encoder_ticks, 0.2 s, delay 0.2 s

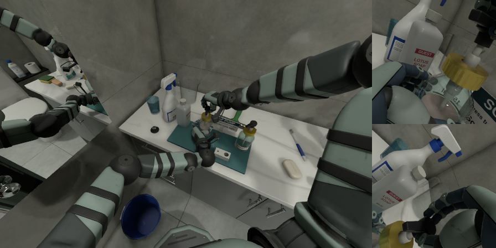R joints 153 15 0 116 -9 12 -35, 565 -207 192, 29 -1 -96, 89 37 27, 20, tips 12 24 104, 20 56 105, 5 58 104, -9 36 47. L joints 72 -12 67 72 -19 78 -7, 563 -205 82, 68 -69 -25, -71 -70 0, 60, tips 14 -5 105, 18 -77 105, 4 -77 105, -10 -76 102. Torso joints 736. Base. Head -12 48. Camera 130 -18 607, 65 -14 -75, -21 -98 0
3785,2220,2050,3362,1946,2182,1652,20,12,24,104,20,56,105,5,58,104,-9,36,47,2871,1911,2815,2867,1836,2935,1969,60,14,-5,105,18,-77,105,4,-77,105,-10,-76,102,736,0,0,2048,1912,2595

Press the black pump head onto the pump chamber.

3768,2223,2049,3361,1943,2189,1647,5,15,46,96,18,44,101,5,45,100,-8,35,47,2870,1912,2818,2866,1838,2933,1968,45,17,-52,91,17,-50,102,4,-63,103,-10,-70,102,735,0,0,2048,1913,2594
